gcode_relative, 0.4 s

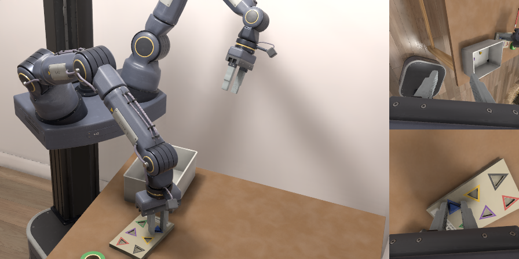R 642 -150 25, 0 0 -100, -13 -99 0, 24. L 423 261 236, 16 -48 -86, 27 -82 51, 60. Camera 1614 -836 1077, -66 54 -53, 60 80 6

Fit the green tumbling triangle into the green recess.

T1 G91 G1 X0.2 Y-1.0 Z22.1 A-0.1 B0.0 C2.5 S23.7
T2 G91 G1 X-0.1 Y-0.3 Z-0.2
